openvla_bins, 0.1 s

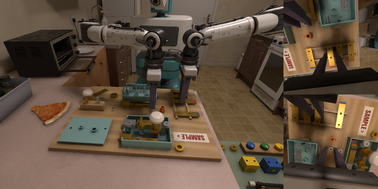R 45 38 632, 0 85 53, -8 53 -84, 29. L 186 13 692, 0 84 54, 8 -54 84, 32. Base. Camera 1331, 0 -85 -53

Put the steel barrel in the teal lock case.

128 131 129 128 128 128 57 128 128 128 128 128 128 65 128 128 128
